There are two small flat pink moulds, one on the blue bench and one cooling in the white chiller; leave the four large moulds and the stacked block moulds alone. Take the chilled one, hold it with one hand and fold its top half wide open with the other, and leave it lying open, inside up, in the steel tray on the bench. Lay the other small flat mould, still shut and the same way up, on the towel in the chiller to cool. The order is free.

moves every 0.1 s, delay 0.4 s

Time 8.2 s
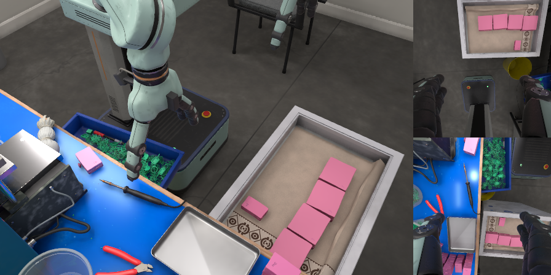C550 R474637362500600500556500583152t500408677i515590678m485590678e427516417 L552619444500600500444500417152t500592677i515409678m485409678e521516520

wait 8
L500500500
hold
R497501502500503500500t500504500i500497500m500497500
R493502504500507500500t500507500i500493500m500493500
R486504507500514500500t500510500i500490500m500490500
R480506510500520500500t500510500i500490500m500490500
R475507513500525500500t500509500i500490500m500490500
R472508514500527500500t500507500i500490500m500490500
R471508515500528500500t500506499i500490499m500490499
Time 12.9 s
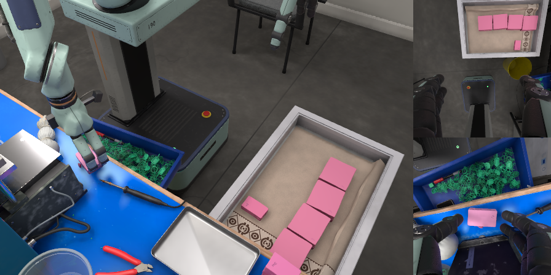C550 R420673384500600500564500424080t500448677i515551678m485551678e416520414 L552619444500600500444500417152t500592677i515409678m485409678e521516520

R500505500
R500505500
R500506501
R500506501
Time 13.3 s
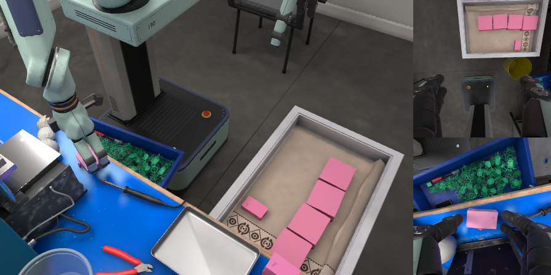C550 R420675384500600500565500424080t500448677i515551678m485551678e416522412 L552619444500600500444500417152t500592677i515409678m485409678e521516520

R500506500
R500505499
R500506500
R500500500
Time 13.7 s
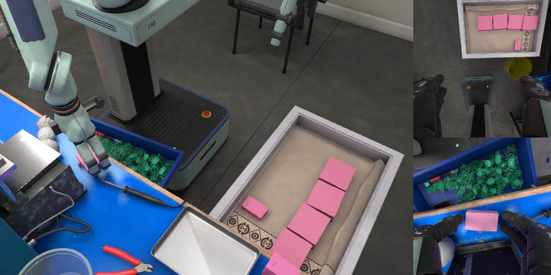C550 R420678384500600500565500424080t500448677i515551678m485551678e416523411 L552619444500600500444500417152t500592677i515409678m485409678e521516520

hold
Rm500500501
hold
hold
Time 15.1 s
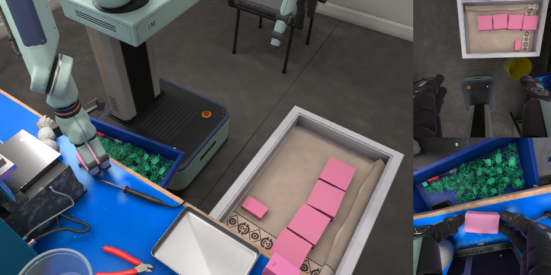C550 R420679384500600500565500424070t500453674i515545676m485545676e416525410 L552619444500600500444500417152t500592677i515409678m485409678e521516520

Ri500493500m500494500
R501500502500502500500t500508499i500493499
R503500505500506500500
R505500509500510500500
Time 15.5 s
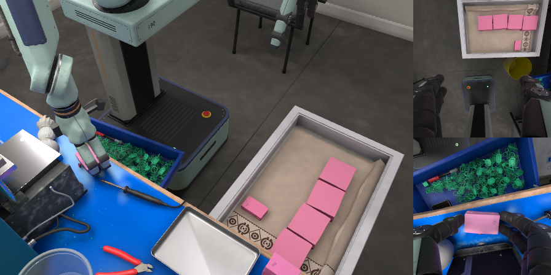C550 R420679384500600500565500424069t500454674i515545675m485545675e417525410 L552619444500600500444500417152t500592677i515409678m485409678e521516520

R507499512500513501500
R507499513500514501500
R507499511500512500500
R505501508500509500500
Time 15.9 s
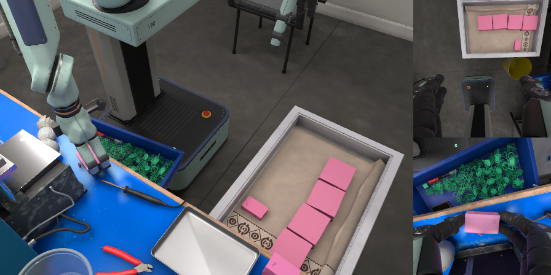C550 R420679384500600500562500422068t500455675i515545675m485545676e417524410 L552619444500600500444500417152t500592677i515409678m485409678e521516520

R502502504499504499500
R501503502497501498500
R500505501495500497500
R499506501495500498500
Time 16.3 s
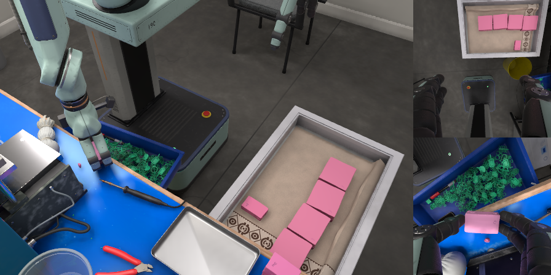C550 R423679389500600500547500412068t500454675i515545675m485545676e422523411 L552619444500600500444500417152t500592677i515409678m485409678e521516520

R500506501496500498500
R500506500497500498500
hold
hold
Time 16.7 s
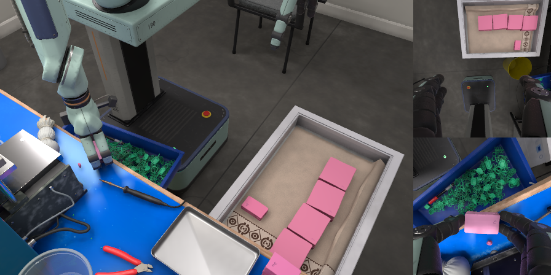C550 R424680390502600496543496410067t500455674i515545675m485544676e421523410 L552619444500600500444500417152t500592677i515409678m485409678e521516520

hold
R505497500500498500500t500509498i500492499m500493499 L501504500498502500500t500497500i500503500m500503500
R512490500500495500500t500514497i500488498m500489498 L501508500495504500500t500493500i500507500m500507500
R524483500500491500500t500516497m500488498 L503513501491507499500t500490500i500509500m500509500
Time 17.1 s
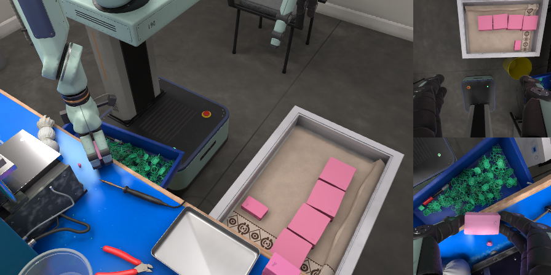C550 R424681390504600491543491410067t500455674i515545675m485544676e418524410 L552619444500600500444500417152t500592677i515409678m485409678e521516520

R535480501500487500500 L504517503488509499500t500490500i500510500m500510500
R545489503500481501500i500488498 L503519502486511500500t500491500i500510500m500510500
R551501504500477502500 L504522502486511500500t500492500i500511500m500511500
R555510504501475502500 L505522501485512499500t500494500i500511500m500511500
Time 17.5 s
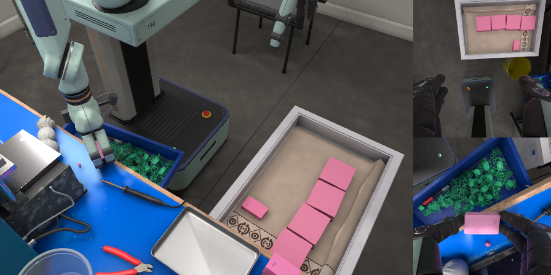C550 R425680390504600492545491411067t500455674i515545675m485544676e420522411 L552620443500600498442499418152t500590677i515411678m485411678e522515521

R556512505501475502500 L504522502485512499500t500494500i500511500m500511500
R556513506500476501500 L504521502485512499500t500494500i500511500m500511500
R556513506500476501500 L504523502485511500500t500493500i500511500m500511500
R556513506500476501500 L505523502485511500500t500492500i500511500m500511500
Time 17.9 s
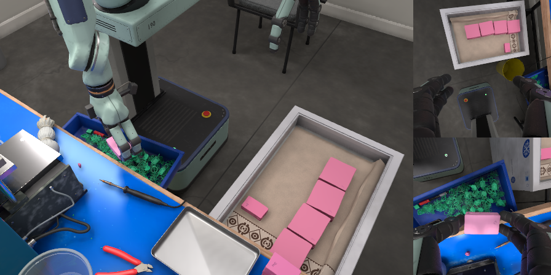C550 R443675391505600493566491426067t500455674i515544675m485544675e432519415 L554629444499598480430485430128t500576677i515426678m485426678e529513528

R555512506500476501500 L505523502485512500500t500492500i500511500m500511500
R554512506500477501500 L504522502485512499500t500491500i500511500m500511500
R552512505500478501500 L504521502486511500500t500491500i500512500m500512500
R550512505500478501500 L504521501486511500500t500491500i500505500m500505500e545540528
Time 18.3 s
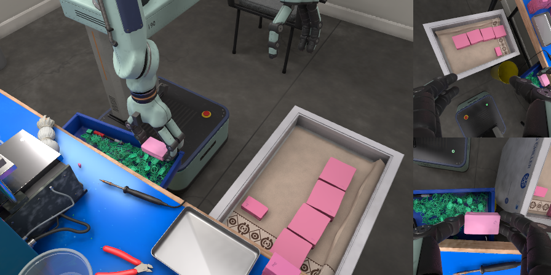C550 R466680393505600496588494453067t500455674i515544675m485544675e451525414 L555638444495592461420473447107t500569677i515440678m485440678e541516536

R550511505500478501500 L505521501486511500500t500491500i500505500m500505500
R551511506500478501500 L505522502486511500500t500491500
R552512506500478501500 L505522502486511500500t500490500
R554513506500477501500 L505522501485511500500t500497499i500504499m500504499
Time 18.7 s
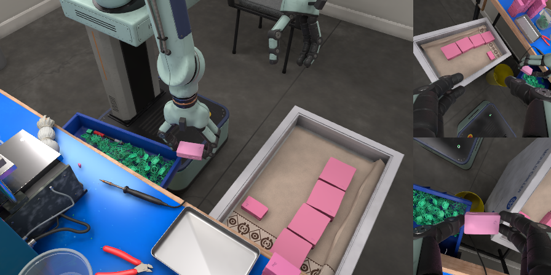C550 R489685395504600497599496485067t500455674i515544675m485544675e466532416 L557647444488583445412465467083t500558677i515453678m485453678e559528546

R555513505500477501500 L505523500484511500500i500501500m500501500
R555513505500476501500 L506523501484512500500t500498500
R555513506500476501500 L506523501485512500500t500497500
R554516506500476500500 L506523501485511500500
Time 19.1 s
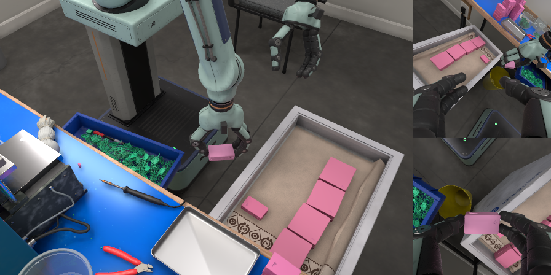C550 R510690398502600499598498517067t500455674i515544675m485544675e477540418 L558655444479571433408462488068t500547677i515457678m485457678e576548558

R552521505500477500500 L505524500485511500500
R547529505500479500500 L505524500485512500500
R542538504499481500500 L505524500485512499500
R533543503499485499500 L505523500486511499500
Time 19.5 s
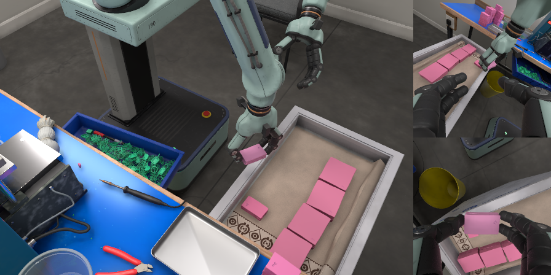C550 R533696400500600500587500550067t500455674i515544675m485544675e487552419 L560664444467557424408463512064t500545677i515458678m485458678e586580573

R524542502500489499500 L504522500486510500500
R513536501500494499500 L503518500488509500500
R506528500 L502515500491507500500
R502517500 L502509500495505499500
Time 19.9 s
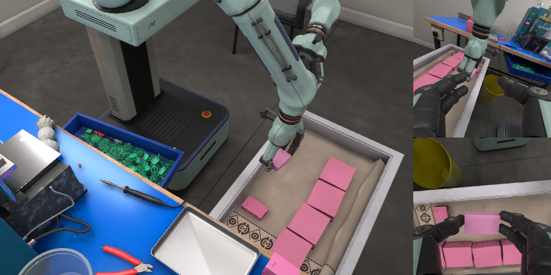C550 R553708402498600500567501574067t500455674i515544675m485544675e497572421 L562673444455541421412468534063t500544677i515458678m485458678e584612581

R500507499499500499500
L500500500499500500500
hold
hold
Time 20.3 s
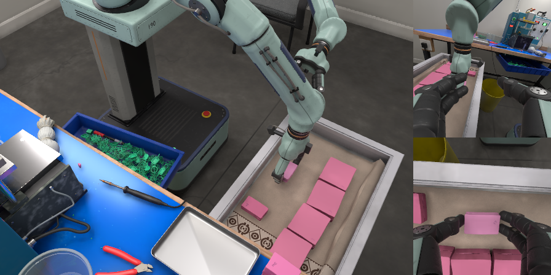C550 R560723403499600500559501581067t500455674i515544675m485544675e501591424 L563681444444527422417475550063t500544677i515458678m485458678e578630578

R500500500
R500502500
R500505501 L500500500
R499506501
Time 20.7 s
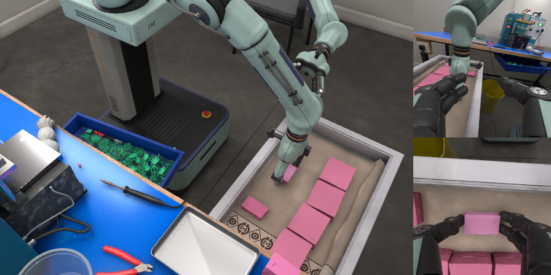C550 R560725402499600499559501581067t500455674i515544675m485544675e501592424 L563682444443525422418477552063t500544677i515458678m485458678e577631577

R500506500
R500505499
R499499500
R499499500
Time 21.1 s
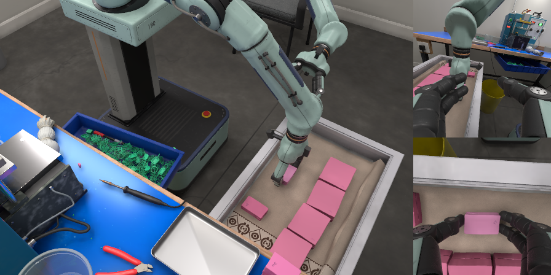C550 R560726403499600499559501581067t500455674i515544675m485544675e501593424 L563682444443526422418477552063t500544677i515458678m485458678e577631577

hold
hold
hold
hold
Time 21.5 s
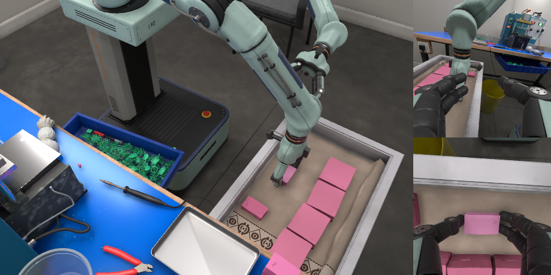C550 R559727402500600500559501581067t500455674i515544675m485544675e501594424 L563682444443526422418477552063t500544677i515458678m485458678e577631577

hold
Rt500510499i500493500m500493500
Rt500501501i500500502m500500502
Rt500496502i500504503m500504503
Rt500496502i500504502m500505502
Rt500496502i500504502m500505502
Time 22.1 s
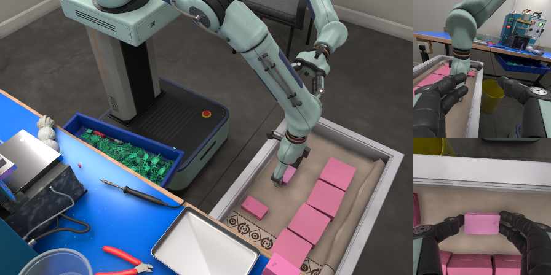C550 R560727402499600499559501581067t500455674i515544675m485544675e501594424 L563682444443526422418477552063t500544677i515458678m485458678e577631577

hold
Rt500499500i500503501m500504501
R500500501t500501500m500504501
R499493501
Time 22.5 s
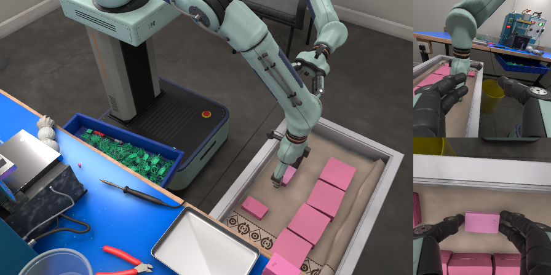C550 R560726402500600499559501581074t500451676i515547678m485546677e501594424 L563682444443526422418477552063t500544677i515458678m485458678e577631577

R498484498
R493476489i500499500m500499500
R485475478m500498499
R476484466500501500500
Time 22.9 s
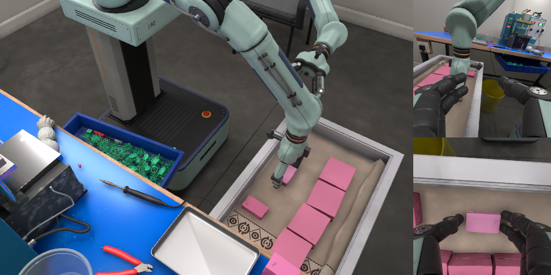C550 R560726402500600500559501581078t500449677i515549679m485550679e501593424 L563682444443526422418477552063t500544677i515458678m485458678e577631577

R470495458
R467501454500501501500
R467502454
R470502457499501501500
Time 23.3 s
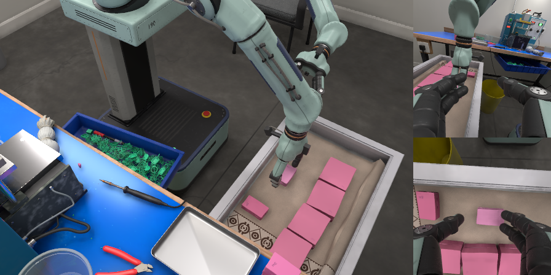C550 R556717396500600499559501581077t500450677i515549679m485549679e499585421 L563682444443525422418477552063t500544677i515458678m485458678e577631577

R475503464
R484508477
R492511489
R497509497
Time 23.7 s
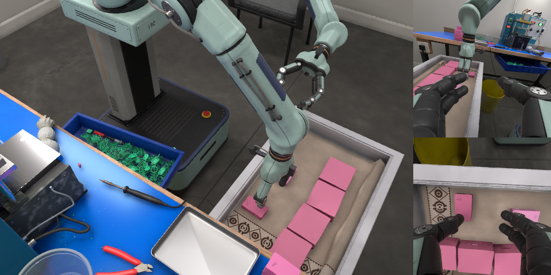C550 R542717378499600499560501580076t500450677i515549679m485549678e489585412 L563682444443526422418477552063t500544677i515458678m485458678e577631577

hold
hold
hold
R500501500500501500500t500504497i500496498m500496498
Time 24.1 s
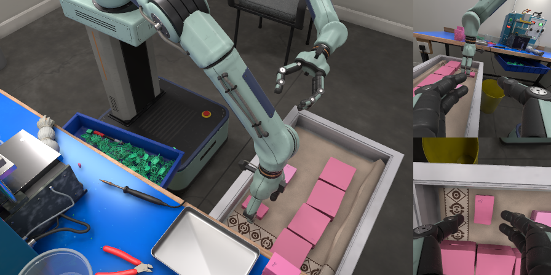C550 R536720369499600499561502580076t500450677i515549679m485549678e484589407 L563682444443526422418477552063t500544677i515458678m485458678e577631577

R500503500t500507492i500493492m500493492
R500505501500501500500t500510487i500490487m500490487
R500506501500501500500t500509487i500492488m500495492
R500507502500501500500t500504493m500496492
R499506501500501500500i500497495m500497494
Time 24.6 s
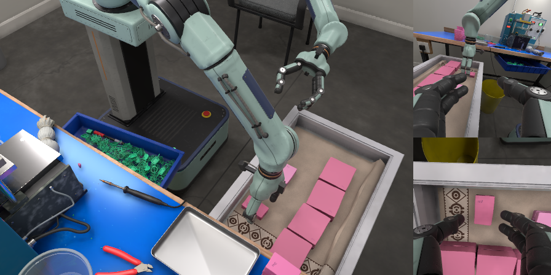C550 R536721369499600498561502579075t500451677i515548678m485548678e484590407 L563682444443526422418477552063t500544677i515458678m485458678e577631577

R499506501
R500505500t500500499
R500506500t500502500
R500506500t500502502i500498498m500497499
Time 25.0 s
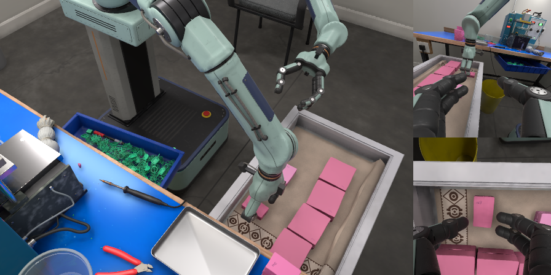C550 R536724370498600498562502578052t500462662i515537664m485537665e484592408 L563682444443526422418477552063t500544677i515458678m485458678e577631577

R500506500t500500499i500501499m500500501
R500506500t500500498i500501500m500501500
R500506500t500500497m500501500
R500506500
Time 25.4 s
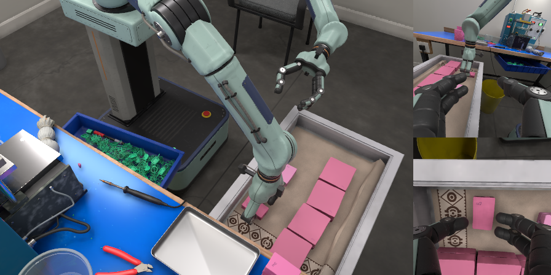C550 R536726370498600498563502578050t500463662i515535662m485535661e484595408 L563682444443526422418477552063t500544677i515458678m485458678e577631577

R500506500
R500506500
R500506500
R500505500
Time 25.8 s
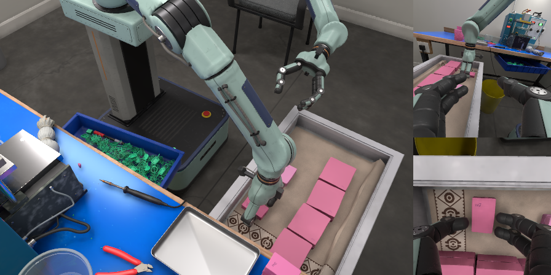C550 R536728370498600498562502578049t500463660i515535661m485535661e485597409 L563682444443526422418477552063t500544677i515458678m485458678e577631577

R500500500
Rm500501501
hold
hold
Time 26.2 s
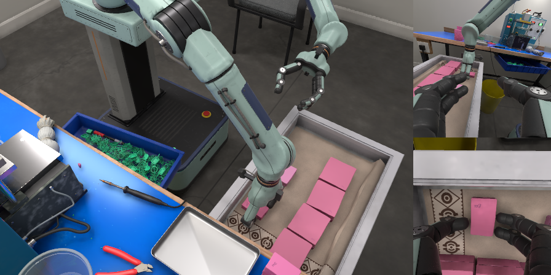C550 R536731370499600498563502578049t500463660i515535661m485535661e485600409 L563682444443526422418477552063t500544677i515458678m485458678e577631577

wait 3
R499502500
R499504500
hold
hold
Ri500501501
hold
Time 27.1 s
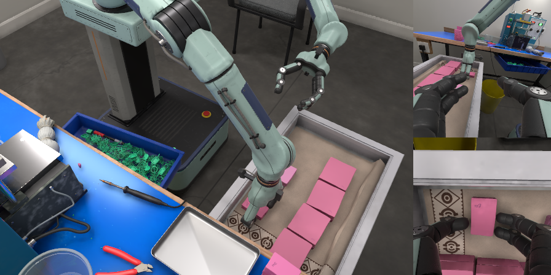C550 R536731370499600498563502578049t500463660i515535661m485535661e485600409 L563682444443526422418477552063t500544677i515458678m485458678e577631577

Rm500502501
Rt500503499i500497500m500497500
Rt500505499i500495500m500495500
Ri500495499
Ri500495500m500495500
Ri500499500m500499500
Rt500505498i500497499m500497499
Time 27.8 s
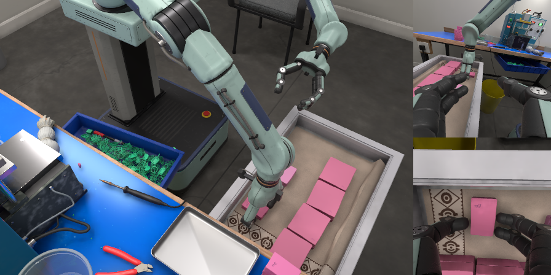C550 R536731370499600499563502578048t500464660i515535661m485535661e484600409 L563682444443526422418477552063t500544677i515458678m485458678e577631577

Rt500509497i500495498m500495498
Rt500511496i500493498m500493498
R499498500i500493498m500493498
R499490500
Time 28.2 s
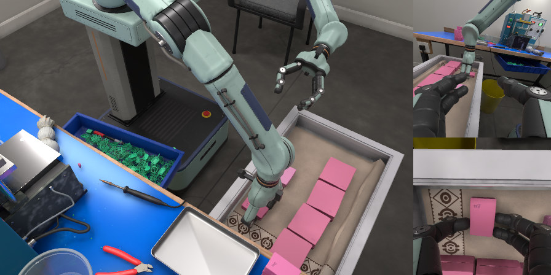C550 R536731370499600499563502578040t500468659i515531660m485530660e485601409 L563682444443526422418477552063t500544677i515458678m485458678e577631577

R500477500500503500500
R501463500500507499500
R499458502501513499500
R496460506502518499500
R494471509502522500500
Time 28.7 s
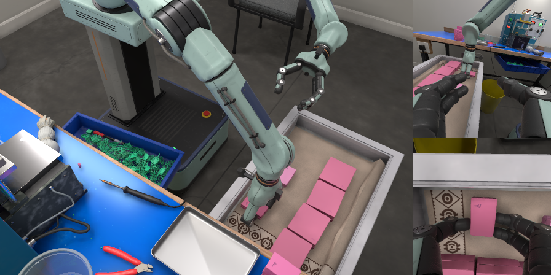C550 R536729370499600498563502578039t500469658i515531660m485530660e484599409 L563682444443526422418477552063t500544677i515458678m485458678e577631577

R493483510501524500500
R493493511500525500500
R492497512500525500500
R491499513501524501500
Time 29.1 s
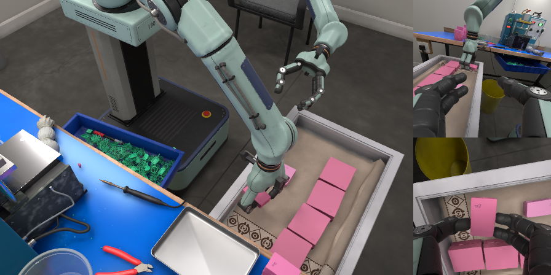C550 R535713371500600500578500563039t500469658i515531660m485530660e483582407 L563682444443525422418477552063t500544677i515458678m485458678e577631577

R491500514501524501500
R491500514500525500500
R491500514500525500500
R491500514500525500500
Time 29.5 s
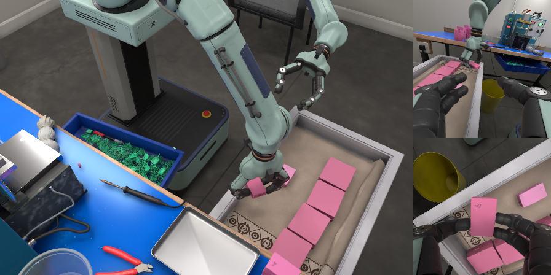C550 R532710376500600500595500532039t500469658i515531660m485530660e484573409 L563682444443525422418477552063t500544677i515458678m485458678e577631577

R492500514500524500500
R492500512500524500500
R493501511500524501500
R493505510501524501500
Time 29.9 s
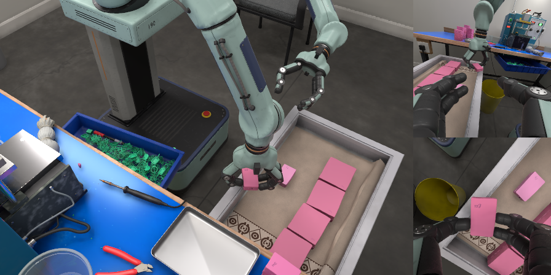C550 R528710382500600500600500496039t500469658i515531660m485530660e486568411 L563682444443526422418477552063t500544677i515458678m485458678e577631577

R494510510500521500500
R494512507500517500500
R497511504500512500500
R500508501500507500500
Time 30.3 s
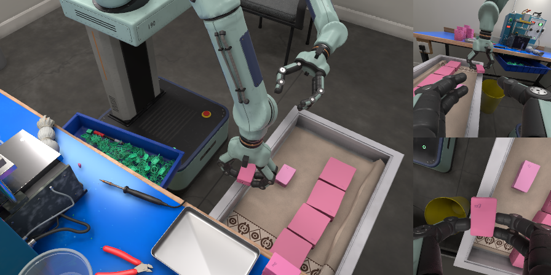C550 R525710387500600500593500462039t500469658i515531660m485530660e489565415 L563682444443526422418477552063t500544677i515458678m485458678e577631577

hold
hold
hold
hold
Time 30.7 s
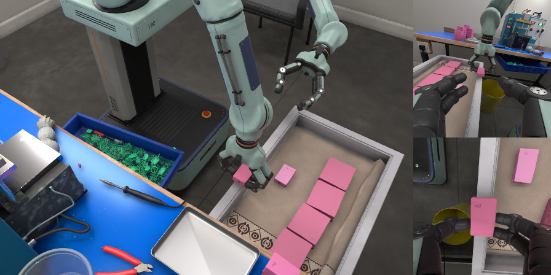C550 R523715389500600500581500442039t500469658i515531660m485530660e491567417 L563682444443526422418477552063t500544677i515458678m485458678e577631577

R500500500t500508497i500494498m500494498
R500502500t500506497i500495498m500495498
R500504500t500505498m500496499
R500505500i500496499
R500505500t500504499
R500505500i500497499m500497499
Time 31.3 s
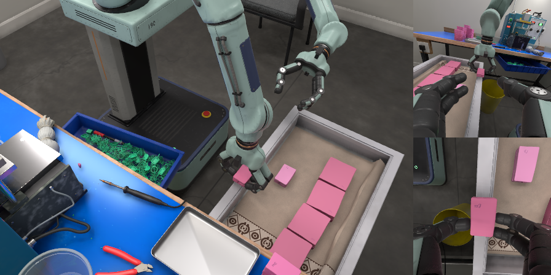C550 R523716389500600500581500441039t500469658i515531660m485530660e492568417 L563682444443526422418477552063t500544677i515458678m485458678e577631577

R500506500
R500499500t500504499
hold
hold
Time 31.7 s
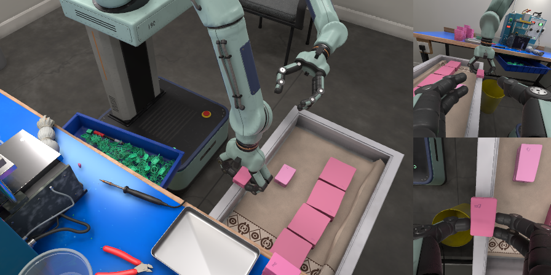C550 R523718389500600500581500441040t500469659i515531660m485531660e492569417 L563682444443526422418477552063t500544677i515458678m485458678e577631577

hold
hold
hold
R500503500
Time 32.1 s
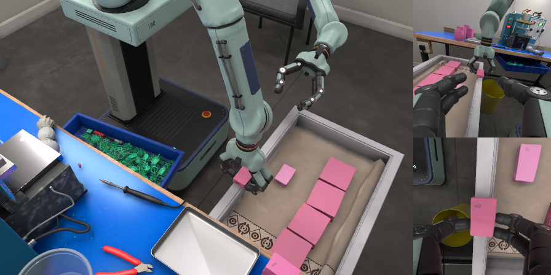C550 R523718389500600500581500441040t500469659i515531660m485531660e492569417 L563682444443526422418477552063t500544677i515458678m485458678e577631577

R500506500
R500508500
R500508500i500498500
R499507500t500503499m500498500
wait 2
